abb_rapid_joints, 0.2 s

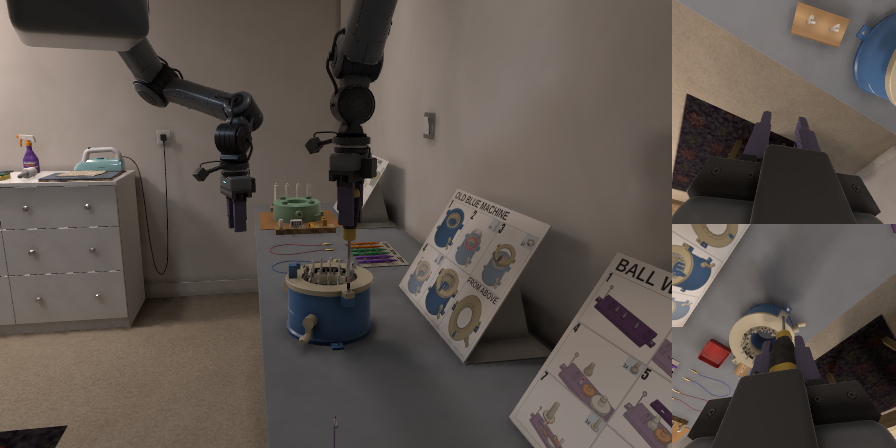R joints 92 24 -126 103 -55 -5 -141, 421 -140 268, -1 0 -100, -80 -60 1, 30. L joints 35 47 -72 110 -76 -41 142, 311 214 191, 0 -1 -100, 0 -100 1, 36. Torso joints 744. Base. Camera -47 -936 473, 47 85 -23, 88 -48 1
T_ROB_R: MoveAbsJ [91.9,24.3,-126.0,102.7,-55.3,-5.1,-141.1], vmax, fine, tool0;
T_ROB_R: g_MoveTo 29.9;
T_ROB_L: MoveAbsJ [35.5,47.4,-71.7,110.2,-76.4,-40.6,141.6], vmax, fine, tool0;
T_ROB_L: g_MoveTo 35.7;
Set_torso [744.2];
Set_base [0.0,0.0,0.0];

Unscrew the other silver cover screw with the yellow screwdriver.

T_ROB_R: MoveAbsJ [90.0,26.3,-122.4,103.2,-58.2,-6.8,-122.0], vmax, fine, tool0;
T_ROB_R: g_MoveTo 0.0;
Set_base [0.0,0.1,0.0];
